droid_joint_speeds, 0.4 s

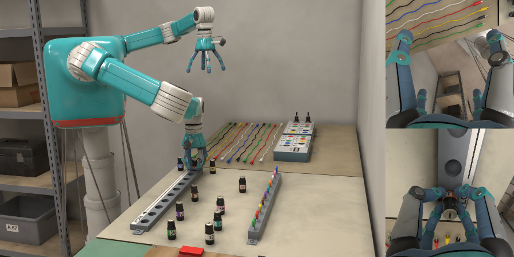R joints 54 50 -76 114 64 -79 -37, 356 -200 29, -1 -1 -100, -39 92 0, 22, tips 0 -18 122, 18 0 122, 0 18 122, -17 0 122. L joints 94 41 -64 90 -80 101 -19, 459 108 341, 0 0 -100, 0 -100 0, 126, tips 0 73 123, 73 0 123, 0 -73 123, -73 0 123. Torso joints 516. Base. Camera 185 -1582 498, 12 97 -23, 99 -13 -5

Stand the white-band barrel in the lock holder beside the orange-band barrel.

[0.03, 0.02, 0.02, 0.04, 0.04, -0.04, 0.02, 0.71, 0.000, -0.014, 0.002, 0.016, 0.000, 0.002, 0.000, 0.016, 0.002, -0.016, 0.000, 0.002, 0.00, 0.00, 0.00, 0.00, 0.00, 0.00, 0.00, 0.00, 0.000, 0.000, 0.000, 0.000, 0.000, 0.000, 0.000, 0.000, 0.000, 0.000, 0.000, 0.000, 0.000, 0.000, 0.000, 0.000]
